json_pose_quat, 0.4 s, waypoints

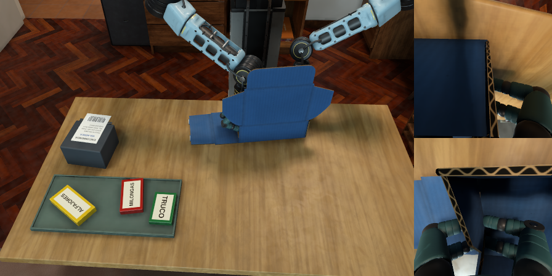R 473 -89 -5, 1 -8 -100, -11 99 -8, 0, tips 19 -7 107, 19 6 106, -19 6 106, -19 -8 107. L 453 102 12, 45 5 -89, -12 99 0, 5, tips 19 11 106, 19 -10 106, -19 -11 105, -19 10 105. Base. Camera 1279 -147 802, -69 -4 -73, -3 100 -2
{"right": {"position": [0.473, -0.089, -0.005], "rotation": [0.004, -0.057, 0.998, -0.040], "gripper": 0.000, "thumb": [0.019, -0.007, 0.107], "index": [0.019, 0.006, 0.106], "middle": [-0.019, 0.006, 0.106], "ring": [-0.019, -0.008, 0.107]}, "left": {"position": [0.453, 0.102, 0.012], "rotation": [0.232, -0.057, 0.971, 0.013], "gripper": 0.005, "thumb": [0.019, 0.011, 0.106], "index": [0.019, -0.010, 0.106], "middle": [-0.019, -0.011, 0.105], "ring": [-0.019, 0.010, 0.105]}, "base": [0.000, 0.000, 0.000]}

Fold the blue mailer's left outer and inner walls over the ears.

{"right": {"position": [0.472, -0.090, -0.009], "rotation": [0.002, -0.057, 0.998, -0.041], "thumb": [0.019, -0.005, 0.107], "index": [0.019, 0.002, 0.105], "middle": [-0.019, 0.003, 0.106], "ring": [-0.019, -0.003, 0.105]}, "left": {"rotation": [0.232, -0.055, 0.971, 0.012], "gripper": 0.000, "thumb": [0.019, 0.006, 0.103], "index": [0.019, 0.000, 0.100], "middle": [-0.019, -0.002, 0.100], "ring": [-0.019, 0.001, 0.100]}}
